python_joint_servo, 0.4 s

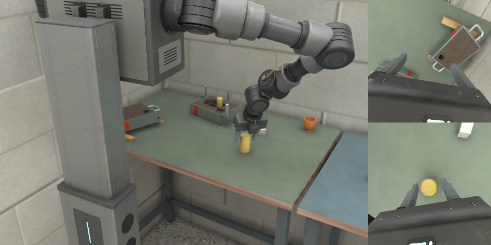R joints 67 57 -124 118 -16 -35 -96, 382 -288 55, 31 26 -92, 65 -76 0, 57. L joints 96 12 -114 126 -68 -8 -158, 373 106 217, 0 0 -100, 0 100 0, 110. Torso joints 917. Base. Camera -840 -713 732, 79 44 -43, 48 -88 -2
right.servo_j([1.163, 0.994, -2.155, 2.064, -0.278, -0.614, -1.677])
right.gripper.move(0.057)
left.servo_j([1.683, 0.203, -1.983, 2.207, -1.190, -0.137, -2.756])
left.gripper.move(0.110)
torso.move(0.917)
base.move(0.000, 0.000, 0.000)

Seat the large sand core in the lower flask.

right.servo_j([1.162, 0.994, -2.155, 2.063, -0.276, -0.614, -1.678])
right.gripper.move(0.033)
